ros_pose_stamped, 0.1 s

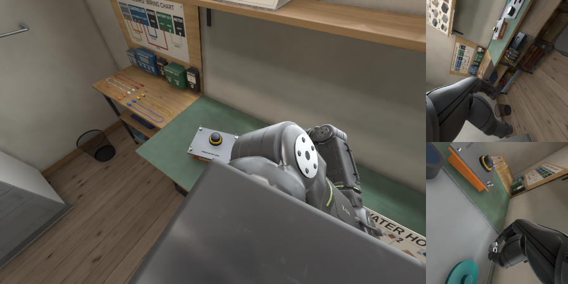R -16 -624 950, -11 -34 -94, 96 -28 -1, 2, tips 13 29 104, 14 51 105, 5 38 53, -9 36 47, -18 35 43. L 495 402 1092, 42 3 -90, -9 100 0, 56, tips 13 -5 105, 20 -74 106, 5 -74 106, -8 -34 55, -18 -33 50. Base. Head -60 53. Camera 87 -63 1533, 30 -52 -80, -87 -50 0
right_pose: {position: {x: -0.0156, y: -0.6238, z: 0.9501}, orientation: {x: 0.786, y: 0.592, z: -0.147, w: 0.102}}
right_gripper: {position: 0.0024}
right_thumb: {thumb_x: 0.0129, thumb_y: 0.0294, thumb_z: 0.1037}
right_index: {index_x: 0.0139, index_y: 0.0512, index_z: 0.1047}
right_middle: {middle_x: 0.0055, middle_y: 0.0377, middle_z: 0.0527}
right_ring: {ring_x: -0.0088, ring_y: 0.0360, ring_z: 0.0470}
right_little: {little_x: -0.0183, little_y: 0.0355, little_z: 0.0426}
left_pose: {position: {x: 0.4953, y: 0.4016, z: 1.0916}, orientation: {x: -0.043, y: 0.975, z: 0.008, w: 0.218}}
left_gripper: {position: 0.0561}
left_thumb: {thumb_x: 0.0128, thumb_y: -0.0051, thumb_z: 0.1046}
left_index: {index_x: 0.0201, index_y: -0.0737, index_z: 0.1058}
left_middle: {middle_x: 0.0053, middle_y: -0.0739, middle_z: 0.1056}
left_ring: {ring_x: -0.0085, ring_y: -0.0337, ring_z: 0.0554}
left_little: {little_x: -0.0182, little_y: -0.0327, little_z: 0.0504}
base: {forward: 0.0000, left: 0.0000, turn_left: 0.000}
head: {pan: -1.046, tilt: 0.930}

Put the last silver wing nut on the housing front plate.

right_pose: {position: {x: 0.0377, y: -0.5748, z: 0.9499}, orientation: {x: 0.711, y: 0.684, z: -0.118, w: 0.115}}
right_gripper: {position: 0.0000}
right_thumb: {thumb_x: 0.0142, thumb_y: 0.0386, thumb_z: 0.1006}
right_index: {index_x: 0.0151, index_y: 0.0413, index_z: 0.1015}
right_ring: {ring_x: -0.0085, ring_y: 0.0357, ring_z: 0.0472}
right_little: {little_x: -0.0178, little_y: 0.0347, little_z: 0.0432}
left_pose: {position: {x: 0.4953, y: 0.4016, z: 1.0915}, orientation: {x: -0.043, y: 0.975, z: 0.007, w: 0.218}}
left_gripper: {position: 0.0564}
left_thumb: {thumb_x: 0.0128, thumb_y: -0.0054, thumb_z: 0.1046}
left_index: {index_x: 0.0201, index_y: -0.0739, index_z: 0.1058}
left_middle: {middle_x: 0.0054, middle_y: -0.0741, middle_z: 0.1056}
left_ring: {ring_x: -0.0085, ring_y: -0.0337, ring_z: 0.0551}
left_little: {little_x: -0.0181, little_y: -0.0327, little_z: 0.0504}
base: {forward: 0.0001, left: 0.0000, turn_left: 0.000}
